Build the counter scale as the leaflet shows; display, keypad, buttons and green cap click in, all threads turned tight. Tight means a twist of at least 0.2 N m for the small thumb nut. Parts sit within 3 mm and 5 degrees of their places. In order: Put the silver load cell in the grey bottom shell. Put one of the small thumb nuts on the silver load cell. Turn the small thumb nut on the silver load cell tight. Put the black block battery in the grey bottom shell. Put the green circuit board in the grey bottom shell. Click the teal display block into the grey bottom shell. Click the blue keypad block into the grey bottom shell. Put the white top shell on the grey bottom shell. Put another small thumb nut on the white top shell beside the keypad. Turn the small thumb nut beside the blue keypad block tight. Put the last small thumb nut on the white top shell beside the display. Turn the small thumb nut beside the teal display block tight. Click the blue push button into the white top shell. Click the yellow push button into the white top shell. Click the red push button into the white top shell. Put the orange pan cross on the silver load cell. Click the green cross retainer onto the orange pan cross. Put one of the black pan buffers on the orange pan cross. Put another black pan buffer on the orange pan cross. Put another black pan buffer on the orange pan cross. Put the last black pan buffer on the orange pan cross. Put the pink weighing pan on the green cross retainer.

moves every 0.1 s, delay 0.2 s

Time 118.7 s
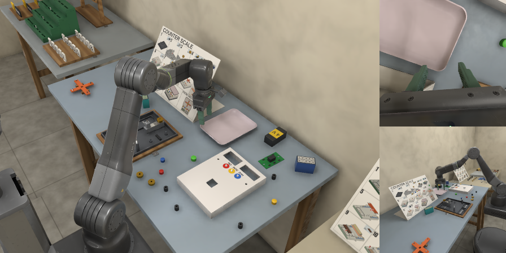C540 R518739545508600496460499408060e460643481

R565499487500465496500
R564499488501466496500
R563499488501466496500
R563499488501465496500
R563499488501465497500
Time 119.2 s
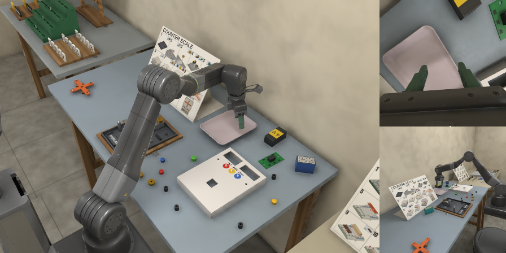C540 R553739539515599504521500402060e476650480

R558500489501472497500
R549501490501484498500
R535502493501493499500
R522504495
R511504497
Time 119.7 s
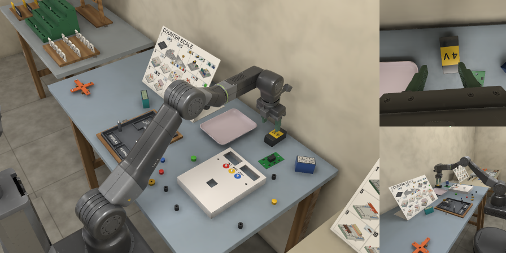C540 R583740534515598513563500422060e495664479

hold
hold
hold
R499499500
hold
R499503500
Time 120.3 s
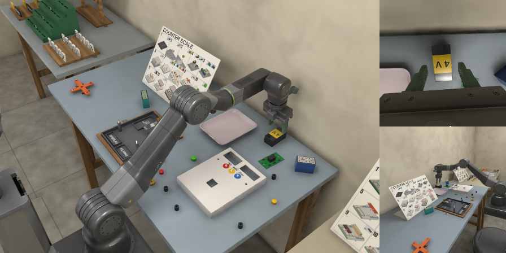C540 R588741533516598513564500423060e499669479

R499510500
R499519500
R499526500
R499523499
R499514499
R500505499
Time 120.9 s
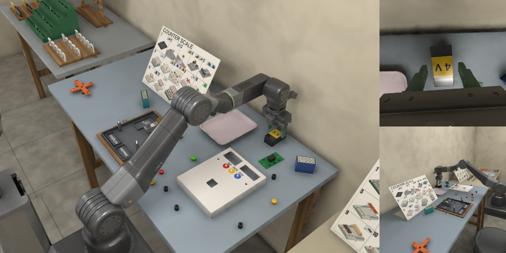C540 R588749534516598513564500423060e500671480

hold
hold
R499499500500500500460
R499499500500500500460
R499499499500500500460
R499499499500500500460
